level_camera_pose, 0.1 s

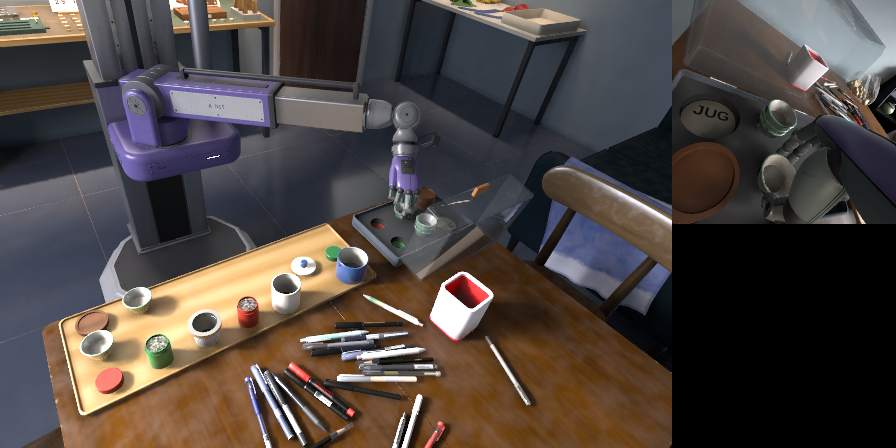R 244 641 846, 0 100 0, 7 0 -100, 44, tips 15 17 122, 24 76 123, 6 76 123, -8 28 64, -17 31 57. Base. Camera 682, 7 64 76, 99 -10 0
R561660461500600500507500400044t500500500i500500500m500500500r500500500l500500500 B500500500

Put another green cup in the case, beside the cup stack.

R561660461500600500507500400029t500515497i500491499m500493499r500501498l500500501
